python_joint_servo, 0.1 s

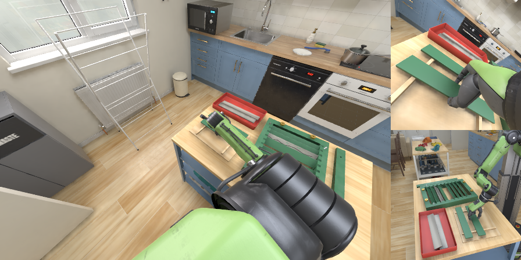R joints 2 36 101 -96 80, 430 -452 31, 0 1 -100, 20 -98 -1, 26, tips 15 19 124, 15 75 125, 7 44 63, -10 42 56. Torso joints 777. Base. Head -35 52. Camera 112 -43 675, 51 -35 -79, -57 -82 0
arm.servo_j([0.042, 0.626, 1.758, -1.673, 1.389])
arm.gripper.move(0.026)
arm.move_thumb(0.015, 0.019, 0.124)
arm.move_index(0.015, 0.075, 0.125)
arm.move_middle(0.007, 0.044, 0.063)
arm.move_ring(-0.010, 0.042, 0.056)
torso.move(0.777)
base.move(0.000, 0.000, 0.000)
head.move(-0.609, 0.906)

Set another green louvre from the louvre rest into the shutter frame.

arm.servo_j([0.044, 0.630, 1.767, -1.684, 1.389])
arm.gripper.move(0.011)
arm.move_thumb(0.016, 0.031, 0.123)
arm.move_index(0.016, 0.063, 0.123)
head.move(-0.608, 0.906)
